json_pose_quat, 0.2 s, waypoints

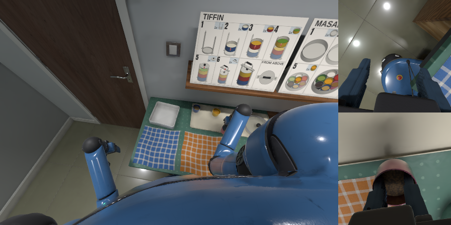R 341 -501 100, 1 0 -100, -43 -90 -1, 28. L 398 255 105, 15 0 -99, 0 -100 0, 70. Base. Camera 98 -20 853, 53 -16 -83, -28 -96 0
{"right": {"position": [0.341, -0.501, 0.100], "rotation": [0.002, -0.976, 0.219, -0.005], "gripper": 0.028}, "left": {"position": [0.398, 0.255, 0.105], "rotation": [0.001, 0.997, -0.001, 0.074], "gripper": 0.070}, "base": [0.000, 0.000, 0.000]}

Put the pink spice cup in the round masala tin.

{"right": {"position": [0.294, -0.519, 0.099], "rotation": [0.000, -0.976, 0.219, -0.003], "gripper": 0.031}}
